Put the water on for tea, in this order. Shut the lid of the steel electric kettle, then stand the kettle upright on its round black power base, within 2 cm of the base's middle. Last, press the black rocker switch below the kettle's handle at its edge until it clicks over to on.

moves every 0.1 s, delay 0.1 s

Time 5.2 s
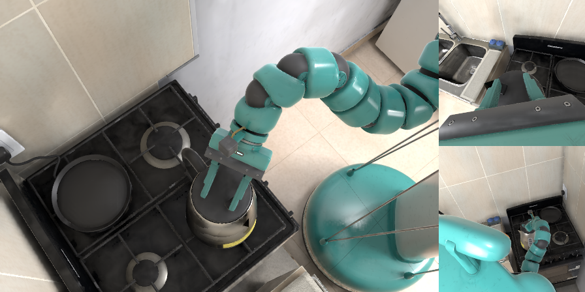C571 R499711297465563431409493541048e569697340

hold
hold
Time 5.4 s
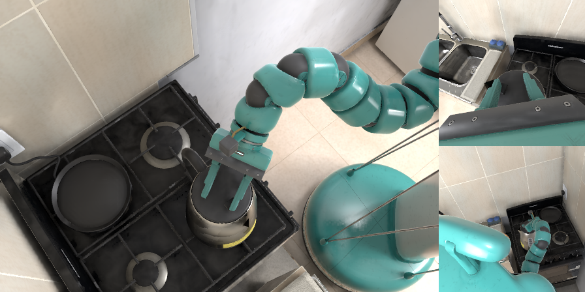C571 R499711297465563431409494541048e569697340

R499508499
R500506500
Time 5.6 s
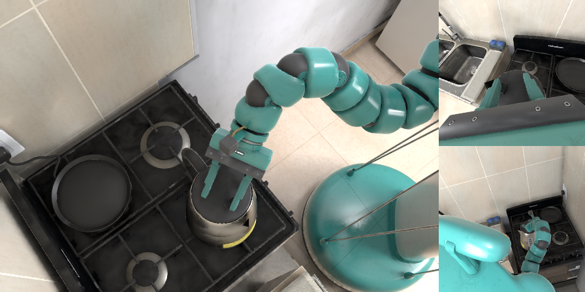C571 R499711297465563430409494541048e569697340

R502498506502501500500
R503489513501503501500
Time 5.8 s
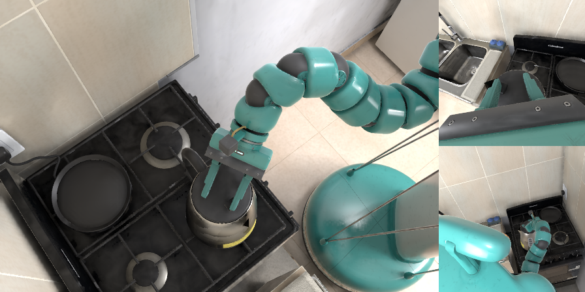C571 R499710299464563431409494542048e569697340

R502486524497508502500
R501490534493512503500
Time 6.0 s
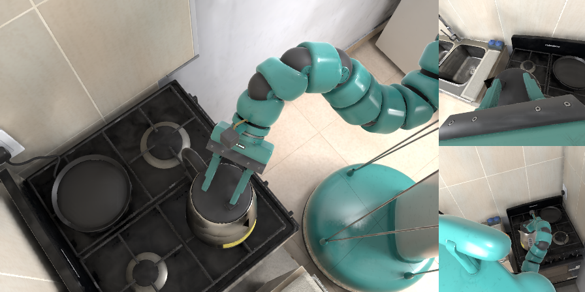C571 R499708303461562432411494546048e571697341

R499497539492514504500
R497501539491515504500e521513507
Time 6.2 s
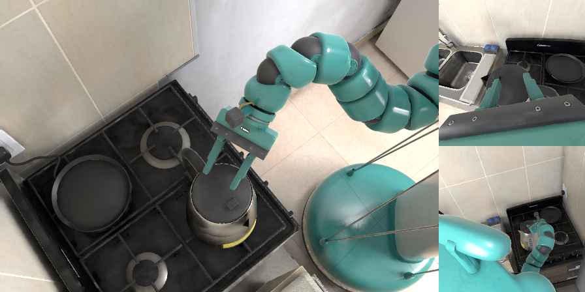C571 R499707311452556432417495555048e575699344

R495509537491515504500
R493515536491515505500
